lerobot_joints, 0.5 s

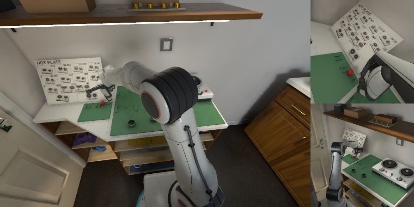R joints -33 24 92 -11 26 -1, 657 401 67, 7 4 -100, 86 50 7, 0, tips 24 54 154, 26 77 156, 9 63 92, -14 59 82, -31 58 74. Torso joints 443. Base. Head -7 46. Camera 22 149 631, 69 -8 -72, -12 -99 0
{"j1.pos": -32.7, "j2.pos": 23.6, "j3.pos": 92.3, "j4.pos": -11.3, "j5.pos": 26.4, "j6.pos": -0.7, "grip.pos": 0, "thumb_x.pos": 24.5, "thumb_y.pos": 53.6, "thumb_z.pos": 154.1, "index_x.pos": 26.2, "index_y.pos": 77.3, "index_z.pos": 156.0, "middle_x.pos": 9.1, "middle_y.pos": 62.7, "middle_z.pos": 91.6, "ring_x.pos": -14.4, "ring_y.pos": 59.3, "ring_z.pos": 82.2, "little_x.pos": -30.7, "little_y.pos": 58.3, "little_z.pos": 74.3, "t1.pos": 443.5, "forward.pos": 0.0, "left.pos": 0.0, "turn_left.pos": 0.0, "pan.pos": -6.9, "tilt.pos": 45.8}

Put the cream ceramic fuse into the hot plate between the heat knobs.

{"j1.pos": -21.4, "j2.pos": 14.3, "j3.pos": 101.3, "j4.pos": 12.8, "j5.pos": 29.2, "j6.pos": -35.7, "grip.pos": 0, "thumb_x.pos": 24.4, "thumb_y.pos": 56.2, "thumb_z.pos": 153.0, "index_x.pos": 26.5, "index_y.pos": 74.8, "index_z.pos": 154.6, "middle_x.pos": 9.1, "middle_y.pos": 62.7, "middle_z.pos": 91.5, "ring_x.pos": -14.6, "ring_y.pos": 59.6, "ring_z.pos": 82.2, "little_x.pos": -29.8, "little_y.pos": 57.4, "little_z.pos": 75.0, "t1.pos": 443.4, "forward.pos": 0.0, "left.pos": 0.0, "turn_left.pos": 0.0, "pan.pos": -6.9, "tilt.pos": 45.8}
